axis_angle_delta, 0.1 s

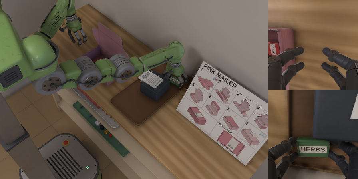R 705 -325 886, 11 -3 -99, -18 98 -6, 65, tips 18 -41 146, 18 41 146, -18 40 146, -18 -41 146. L 478 233 951, 0 -17 -98, 0 98 -17, 38, tips 18 27 147, 18 -27 146, -18 -27 146, -18 27 147. Base. Camera -137 -885 2110, 42 44 -80, 72 -69 0

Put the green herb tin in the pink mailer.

right position: -0.1 0.1 1.8; gripper: 5.0; thumb: 0.0 0.9 -0.1; index: 0.0 -1.4 -0.2; middle: 0.0 -1.3 -0.2; ring: 0.0 1.4 -0.2
left position: 0.0 0.0 0.0; gripper: 3.8; thumb: 0.0 -0.1 0.0; index: 0.0 0.0 0.0; middle: 0.0 0.1 0.0; ring: 0.0 -0.1 0.0
base: 0.0 0.0 0.0
